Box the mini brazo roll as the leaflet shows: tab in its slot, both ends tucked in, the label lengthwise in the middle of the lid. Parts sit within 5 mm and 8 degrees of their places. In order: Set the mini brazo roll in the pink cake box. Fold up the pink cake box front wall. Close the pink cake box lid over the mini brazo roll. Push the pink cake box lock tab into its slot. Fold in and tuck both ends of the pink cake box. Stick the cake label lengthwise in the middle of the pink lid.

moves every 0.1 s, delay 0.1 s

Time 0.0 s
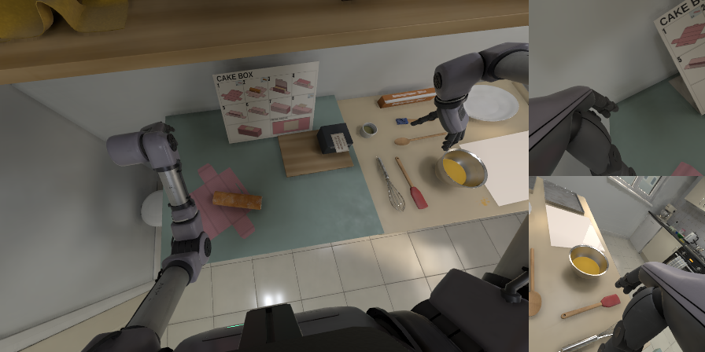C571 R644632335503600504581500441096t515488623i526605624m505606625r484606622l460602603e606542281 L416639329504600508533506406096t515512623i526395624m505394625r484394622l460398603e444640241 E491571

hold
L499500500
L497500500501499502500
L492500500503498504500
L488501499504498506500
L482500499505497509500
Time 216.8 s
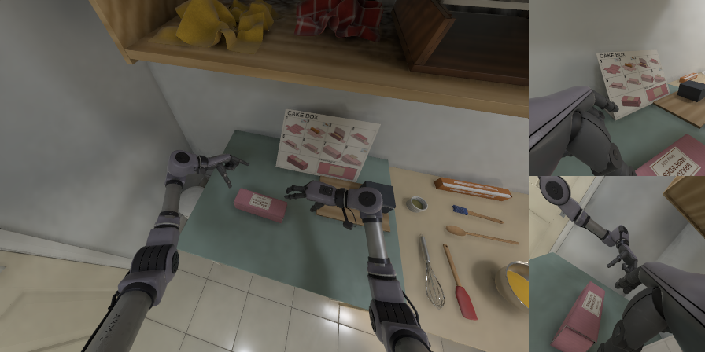C558 R532652319459590516417456534096t515488623i526604625m505606625r489540566l473538559e581646233 L471654351558578479448516416071t515512623i526395625m505456574r489460566l473463560e428629264 E500557

done
